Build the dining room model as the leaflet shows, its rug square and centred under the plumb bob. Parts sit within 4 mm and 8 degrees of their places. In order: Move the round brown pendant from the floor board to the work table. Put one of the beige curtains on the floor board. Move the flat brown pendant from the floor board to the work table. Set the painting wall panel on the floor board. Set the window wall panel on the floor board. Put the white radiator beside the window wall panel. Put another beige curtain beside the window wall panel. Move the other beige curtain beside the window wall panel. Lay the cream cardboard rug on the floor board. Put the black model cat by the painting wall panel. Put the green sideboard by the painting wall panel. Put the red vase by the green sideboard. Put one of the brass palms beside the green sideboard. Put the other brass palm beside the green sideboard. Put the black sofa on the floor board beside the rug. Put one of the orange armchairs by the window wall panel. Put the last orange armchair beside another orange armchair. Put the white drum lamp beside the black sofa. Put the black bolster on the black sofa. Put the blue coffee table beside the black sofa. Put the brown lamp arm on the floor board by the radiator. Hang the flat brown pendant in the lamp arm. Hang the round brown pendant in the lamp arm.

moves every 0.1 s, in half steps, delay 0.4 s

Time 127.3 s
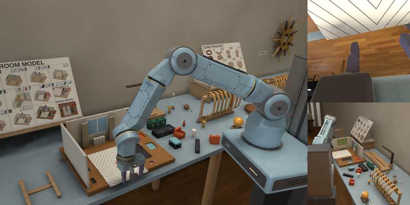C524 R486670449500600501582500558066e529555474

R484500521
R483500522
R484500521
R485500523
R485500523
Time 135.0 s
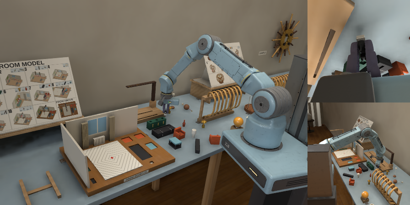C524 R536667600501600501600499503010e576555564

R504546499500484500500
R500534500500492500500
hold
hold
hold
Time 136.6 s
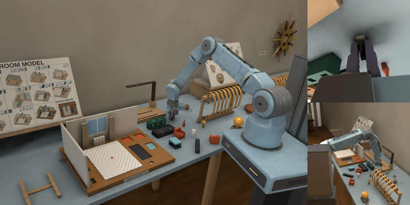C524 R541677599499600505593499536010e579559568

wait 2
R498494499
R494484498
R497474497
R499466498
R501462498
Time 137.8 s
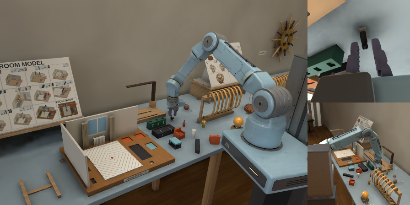C524 R541667598498600504594500534022e582552566

R502494486480572542500
R503496488481572540500
R503498490479572538500
R503498490477574537500
R504496493478572535500
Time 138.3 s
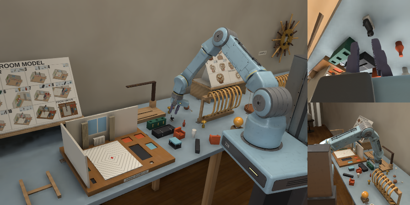C524 R541664595469595501594531487022e599549571

R506496493478574533500e559530518
R506498493476574533500e553534517
R506498493476572533500
R507498496479574532500
R510498494479574530500
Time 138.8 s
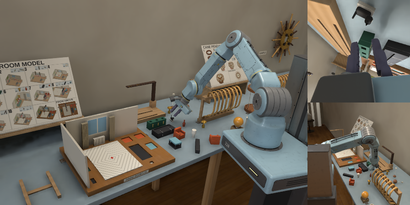C524 R541663593443581515549548427022e616555577

R510498492479574530500
R514498494481576530500
R514500494486576529500
R515502492486576527500
R514510494488576528500
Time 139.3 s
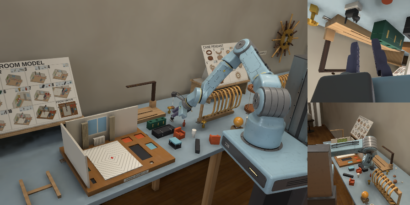C524 R543662591441569542475533409022e628568581

R511520499493572527500
R504528509497552518500
R497530520499530510500
R496522515e492534498
hold
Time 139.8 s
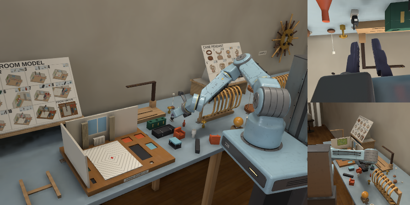C524 R547664589463563568415507447022e628590584

hold
hold
R495516519502502501500
R492532537502506499500
R489536539
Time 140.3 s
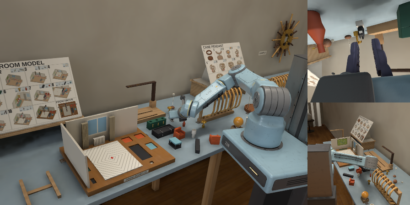C524 R547669592472562574406500465022e626597584

R490524528
R494512515
R495504503
R496500499
R498500499
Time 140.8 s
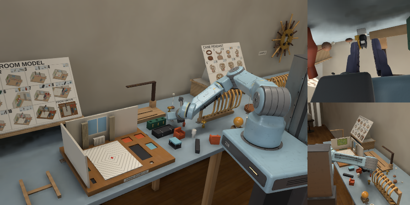C524 R545675599475561575405501467022e623601584

R500500500500500500478
hold
hold
hold
hold
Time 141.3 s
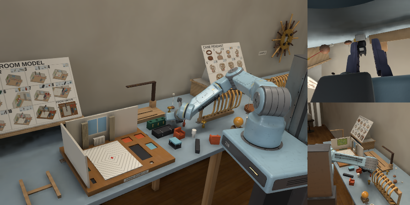C524 R544676599475561575406501467022e622601584

hold
hold
hold
R501474496
R504442493
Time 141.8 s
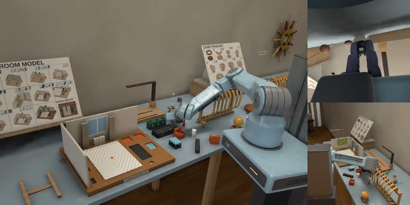C524 R545675599475561575406501467011e622601584

R511414482
R516394471e523420500
R520382464e524410494
R522380465e522398489
R520378464e519384482
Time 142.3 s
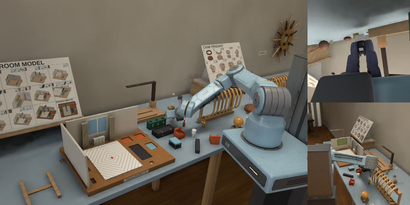C524 R546665597474561575406501467011e624592584

R520378464e516378471
R521378462e521378462
R520382464e525384455
R517396469e527396454
R513414475e524420457
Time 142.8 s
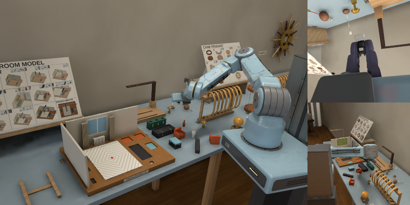C524 R551632588474561575406501467011e630564580

R508450486e516454473
R504484495e507482489
Re502496499
R499500502
hold
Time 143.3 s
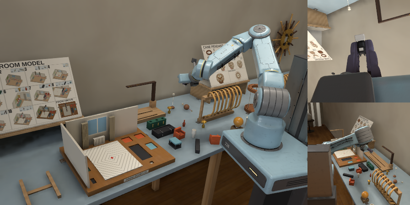C524 R555608580475561575405501467011e636540569

hold
hold
R498502499
R496504499
R494504498500498500500
R490506497
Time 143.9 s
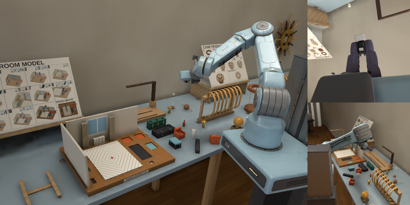C524 R555608580475561575405501467011e636540569

R488508499
R484510498e479500502
R483512495499498502500e477498502
R481514495e472500503
R478516496e468502502
